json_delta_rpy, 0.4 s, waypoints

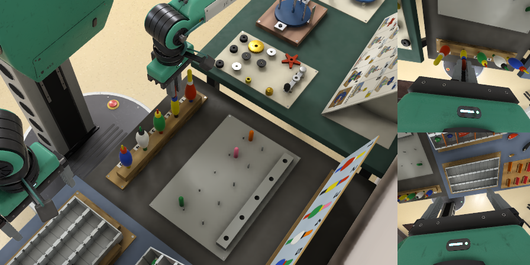R 451 -344 1063, 0 0 -100, 0 -100 0, 110. L 386 70 899, 0 0 -100, 0 -100 0, 10. Base. Camera 858 -423 1797, -33 41 -85, 79 61 -2

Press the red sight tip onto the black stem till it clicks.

{"right": {"position": {"x": 0.8, "y": 0.5, "z": -0.8}, "rotation": {"roll": -0.1, "pitch": 0.0, "yaw": 0.0}}, "left": {"position": {"x": -0.3, "y": 1.1, "z": -15.3}, "rotation": {"roll": 0.0, "pitch": 0.2, "yaw": 0.2}, "grip": 0.00}, "base": {"forward": 0.6, "left": 0.0, "turn_left": 0.0}}
